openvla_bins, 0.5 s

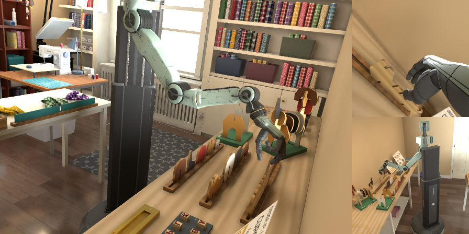R 359 163 1103, -24 97 3, 89 23 -39, 30, tips 19 32 148, 31 81 150, 8 80 150, -13 49 79. Base. Camera 632, 11 -94 -31

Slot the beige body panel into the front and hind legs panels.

125 157 125 128 137 131 66 128 128 128 128 128 128 128 128 128 128 128 128 128 128 128
